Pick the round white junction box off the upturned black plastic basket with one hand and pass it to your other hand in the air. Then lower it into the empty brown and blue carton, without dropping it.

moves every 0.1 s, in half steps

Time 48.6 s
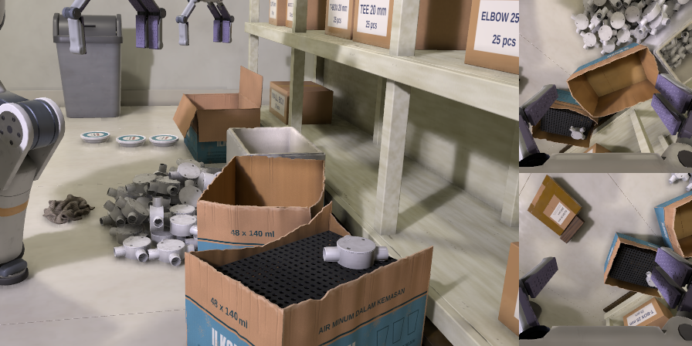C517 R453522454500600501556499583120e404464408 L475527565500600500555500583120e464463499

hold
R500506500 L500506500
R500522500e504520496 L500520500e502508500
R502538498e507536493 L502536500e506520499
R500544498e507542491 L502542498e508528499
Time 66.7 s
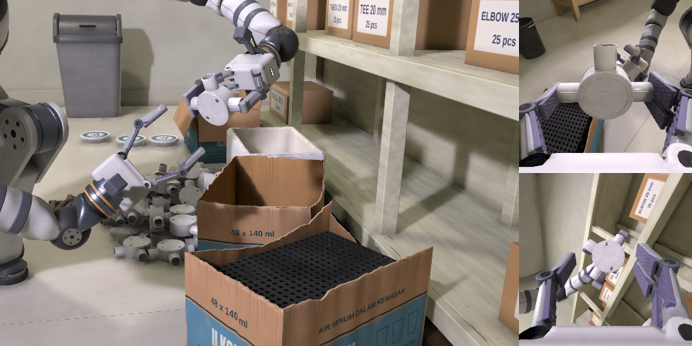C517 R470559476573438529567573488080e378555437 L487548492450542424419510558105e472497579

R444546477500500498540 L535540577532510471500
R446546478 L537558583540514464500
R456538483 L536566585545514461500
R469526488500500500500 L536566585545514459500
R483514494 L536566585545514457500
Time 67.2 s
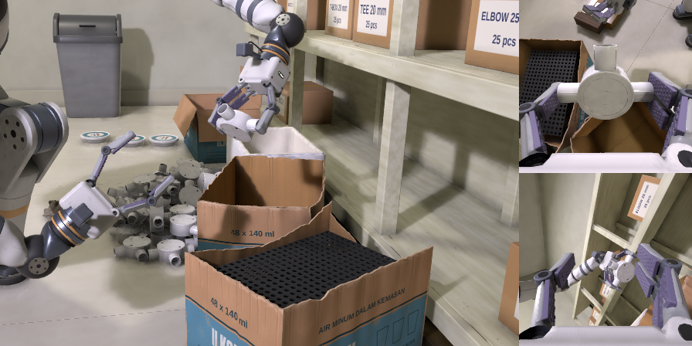C517 R459568472573438529567573487090e372558435 L496563513463578451431512571105e471492582

L538566587547516457500
L538564587547516459500
L538564587545514457500e495504507
L537568581543514459500e493508509
R500500500 L532574570538512464500
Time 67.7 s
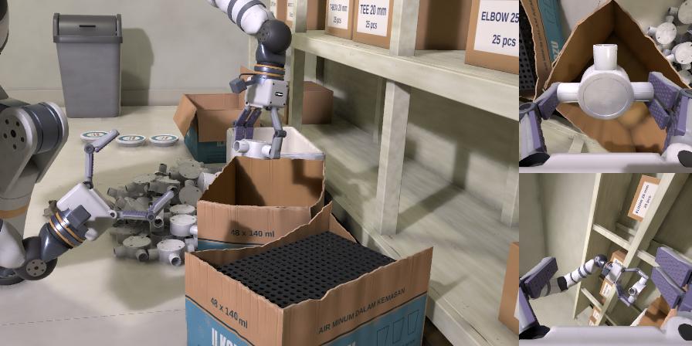C517 R458568471573438529567573487120e371558435 L506580535490599489444504582105e469492585

L524584551529508475500
L515596530516506484500
L506606515507504491500
L501614506
L500616502
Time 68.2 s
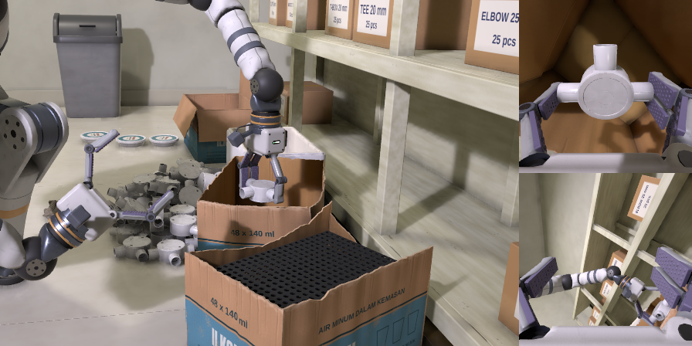C517 R458568471573438529567573487120e371558435 L508606541499600500447500585105e474499576

L498616500500500498500e513570443
L498616498e503580442
L498612498e493588443
L500604498
L500592500
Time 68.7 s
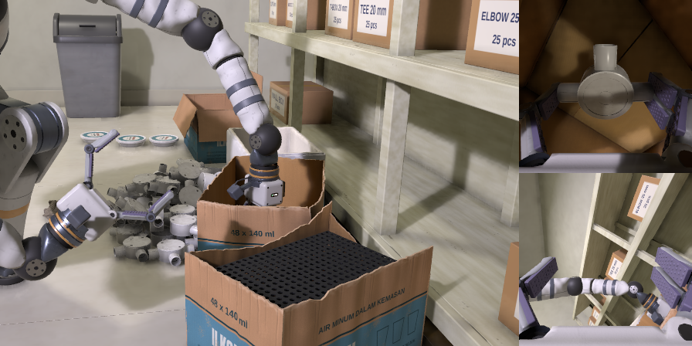C517 R458568471573438529567573487120e371558435 L508634541499600500447500585105e474519561

L500574500
L500554498
L500536498
L498522498
L498510500
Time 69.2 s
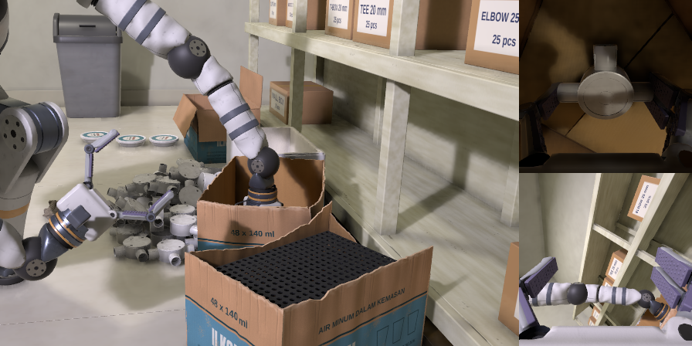C517 R458568471573438529567573487120e371558435 L508644541500600500447500585105e468533551

hold
hold
L500504498
L500510498
L500500500
hold
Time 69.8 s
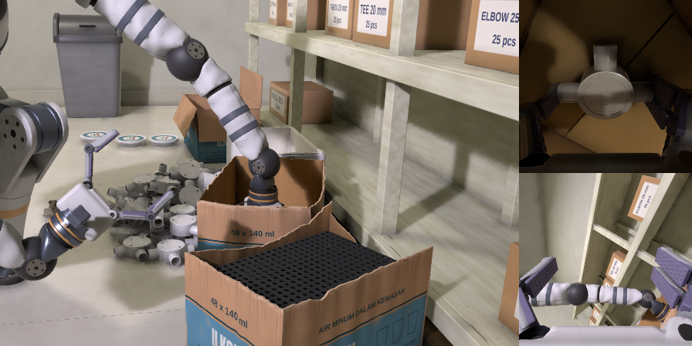C517 R458568471573438529567573488120e371558435 L508644541500600501447499585105e468534550

hold
hold
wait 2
L500500498500500500515
hold
hold
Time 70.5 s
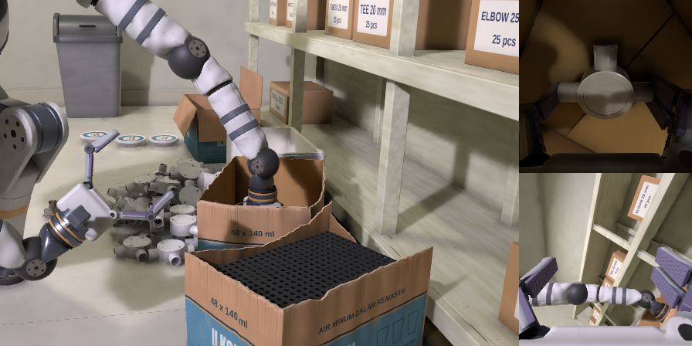C517 R458568471573438529567573488120e371558435 L508644540500600500447500585113e468533551

hold
hold
hold
L500496500
L500484500
L502468500
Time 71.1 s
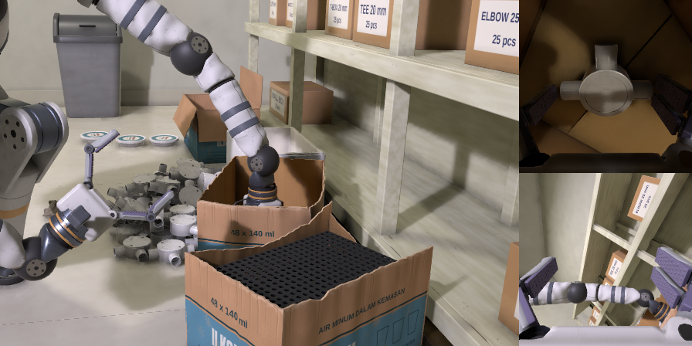C517 R458568471573438529567573487120e371558435 L508643540500600500447500585120e469532552

L502440502
L500416502
L498400502
L496394500e513412562
L498390500
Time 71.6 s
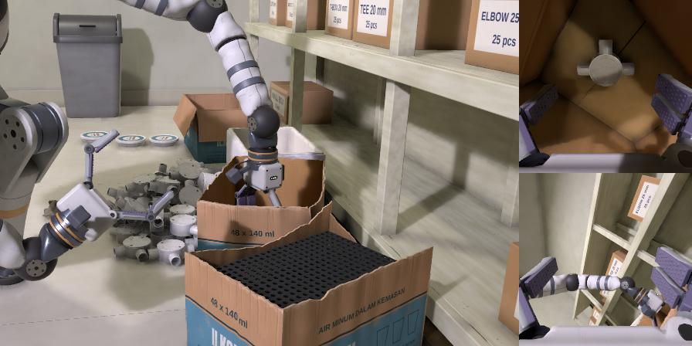C517 R458568471573438529567573488120e371558435 L508619541501600500447501585120e476510565

L500390500
L500392500
L500392500
L500400500
L500410500
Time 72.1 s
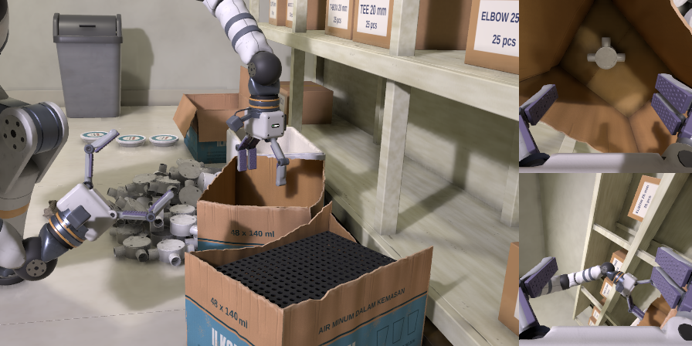C517 R458568471573438529567573488120e371558435 L508592540501600500447501585120e472494579

L500432500
L500456500
L500480502
hold
hold
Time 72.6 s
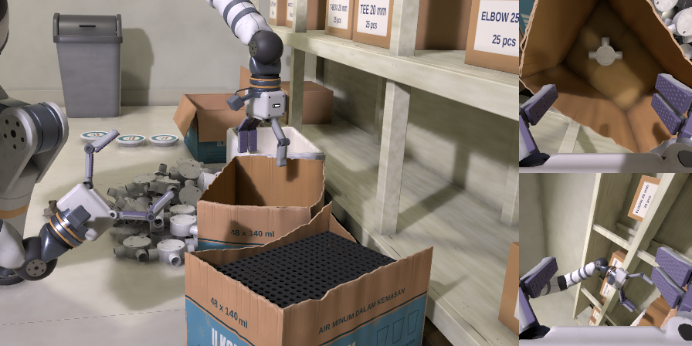C517 R458568471573438529567573487120e371558435 L508584541500600500447500585120e470491584

hold
hold
hold
hold
hold
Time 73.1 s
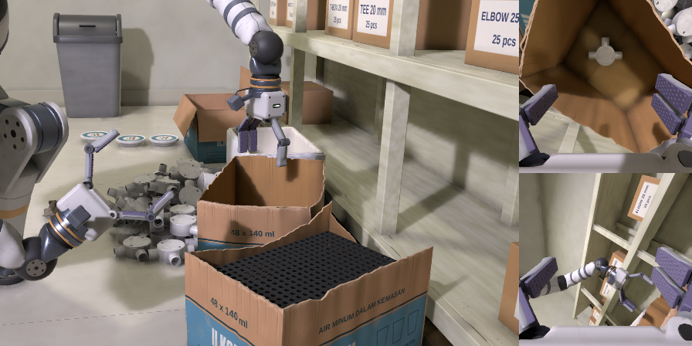C517 R458568471573438529567573487120e371558435 L508584541500600500447500585120e470491584

hold
hold
hold
hold
hold
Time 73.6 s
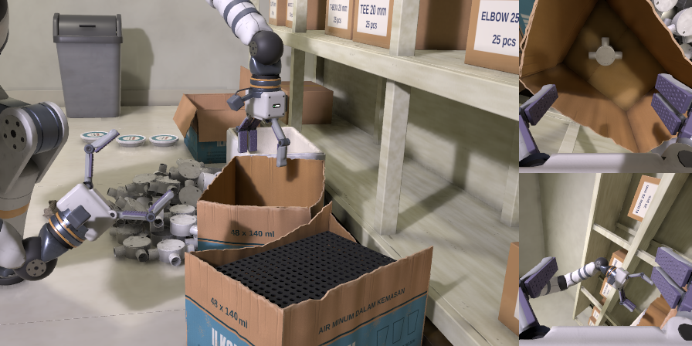C517 R458568471573438529567573487120e371558435 L508584541500600500447500585120e470491584

done
